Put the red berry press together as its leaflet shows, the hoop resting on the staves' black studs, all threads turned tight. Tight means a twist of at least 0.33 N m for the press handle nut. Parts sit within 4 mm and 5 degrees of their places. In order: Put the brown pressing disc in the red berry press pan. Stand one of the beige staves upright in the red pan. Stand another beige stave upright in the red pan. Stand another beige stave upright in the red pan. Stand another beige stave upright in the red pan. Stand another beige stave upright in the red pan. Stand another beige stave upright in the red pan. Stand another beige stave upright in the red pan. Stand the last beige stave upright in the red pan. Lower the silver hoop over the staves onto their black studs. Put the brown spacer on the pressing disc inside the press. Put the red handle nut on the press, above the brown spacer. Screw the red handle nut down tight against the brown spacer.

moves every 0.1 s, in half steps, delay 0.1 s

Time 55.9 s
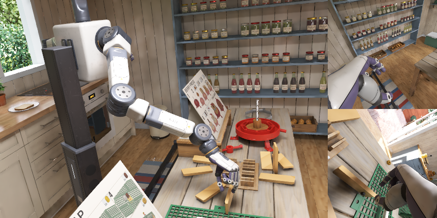C519 R543662471488594468593500464013t515527624i515567625m506543575r490540566l479539560e454576499 L433580745547586481445512417053t515487624i524419626m507419625r490460566l479461560e315540716

R495542490
R495540490500502500500
R492540491
R494538494t500504500i500495500
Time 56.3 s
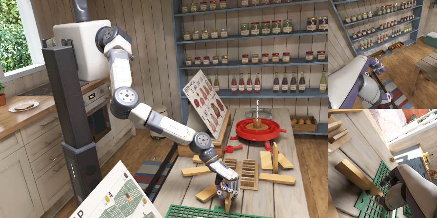C519 R542671469487594468593500463013t515527624i515567625m506543575r490540566l479539560e456580502 L433580745547586481445512417053t515487624i524419626m507419625r490460566l479461560e315540716

R495530494
R497522495t500504500i500495500
Rt500504500i501495500
R500504500i501495500
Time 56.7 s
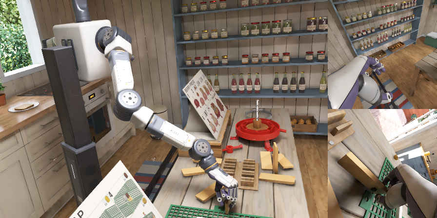C519 R541677468488594468593500463007t515531624i515562626m506543575r490540566l479539560e458583505 L433580745547586481445512417053t515487624i524419626m507419625r490460566l479461560e315540716

Rt500503500i501495500
Rt500504500i500495500
R501500498t500499500i500499500
Rt500504499i500495498m500500498r500500499l500500499
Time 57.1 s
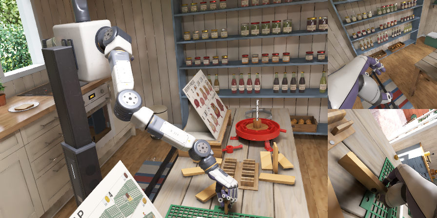C519 R541677468488594468593500463002t515533625i516558626m506543575r490540566l479539560e458583506 L433580745547586481445512417053t515487624i524419626m507419625r490460566l479461560e315540716

Ri501495498m500500497r500500497l500500497
R500502500t501506498i501494498m500500497
Rm500500497r500500497l501500497
Rm500500497r500500497l501501498
Rt500505499m500500497r500501498l501501498
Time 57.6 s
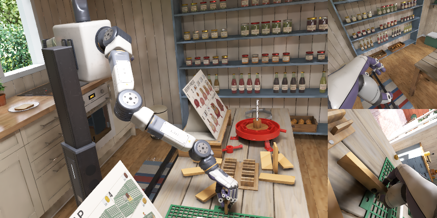C519 R541677467488594468593500463002t515533624i516557625m506543572r490540563l479539557e459584506 L433580745547586481445512417053t515487624i524419626m507419625r490460566l479461560e315540716

Rm500500497r500501498l500501498
R500500500
R499494502503500499500
R501488504507500498500
R504476508512500495500
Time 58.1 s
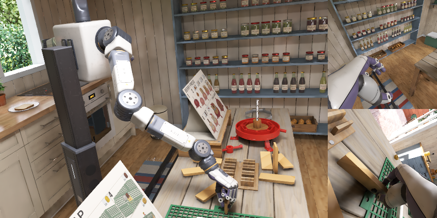C519 R541677468488594469593500463002t515533624i516556625m507544568r490541560l479541554e458583506 L433580745547586481445512417053t515487624i524419626m507419625r490460566l479461560e315540716

R505464510517500493500
R507452513524500491500
R505440516529500488500
R507430519534500486500
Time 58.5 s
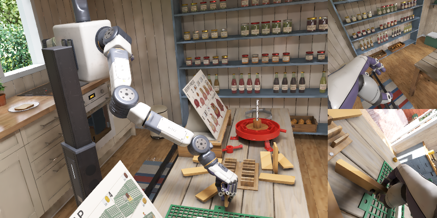C519 R542670470492598480593500463002t515533624i516556625m507544568r490541560l479541554e456577500 L433580745547586481445512417053t515487624i524419626m507419625r490460566l479461560e315540716

R507426523536500486500e480432462
R514422530533498487500e474458477
R519424540528498490500e464490495
R521432553521496492500e465520510
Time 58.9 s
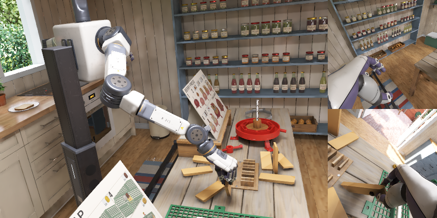C519 R545655476502600504593500464002t515533624i516556625m507544568r490541560l479541554e451564493 L433580745547586481445512417053t515487624i524419626m507419625r490460566l479461560e315540716

R527440567517494493500e469544524
R533454582509490497500e485558533
R537464594504490499500e506548527
R541472601502490501500
